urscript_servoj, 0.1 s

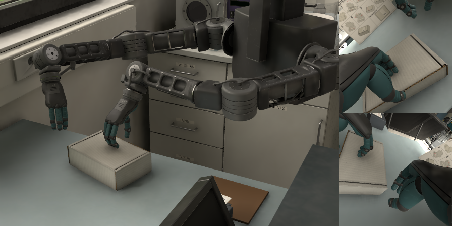R joints 80 37 -66 47 104 -81 -63, 686 -300 132, 0 -1 -100, 33 94 -1, 20, tips 15 29 124, 21 65 125, 4 65 125, -13 65 122. L joints 83 -9 -88 69 49 -88 87, 552 -170 86, -6 -1 -100, -99 -15 6, 49, tips 15 -15 125, 21 -78 125, 4 -78 125, -12 -80 122. Torso joints 270. Base. Camera 1294 1048 859, -55 -71 -43, -79 62 -1
servoj([1.3985, 0.6410, -1.1440, 0.8277, 1.8162, -1.4115, -1.1022]) # right
rq_move(201) # right
set_thumb([0.015, 0.029, 0.124]) # right
set_index([0.021, 0.065, 0.125]) # right
set_middle([0.004, 0.065, 0.125]) # right
set_ring([-0.013, 0.065, 0.122]) # right
servoj([1.4534, -0.1529, -1.5339, 1.2100, 0.8582, -1.5445, 1.5113]) # left
rq_move(126) # left
set_thumb([0.015, -0.015, 0.125]) # left
set_index([0.021, -0.078, 0.125]) # left
set_middle([0.004, -0.078, 0.125]) # left
set_ring([-0.012, -0.080, 0.122]) # left
set_torso([0.270])
set_base([0.000, 0.000, 0.0000])

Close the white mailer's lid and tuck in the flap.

servoj([1.3450, 0.8541, -1.1549, 1.1419, 1.8278, -1.3195, -0.9079]) # right
rq_move(200) # right
set_thumb([0.015, 0.030, 0.124]) # right
servoj([1.4491, -0.1562, -1.5326, 1.2019, 0.8635, -1.5435, 1.5059]) # left
rq_move(118) # left
set_thumb([0.015, -0.014, 0.125]) # left
set_index([0.021, -0.079, 0.125]) # left
set_middle([0.004, -0.080, 0.125]) # left
set_torso([0.271])
set_base([0.000, 0.000, 0.0001])
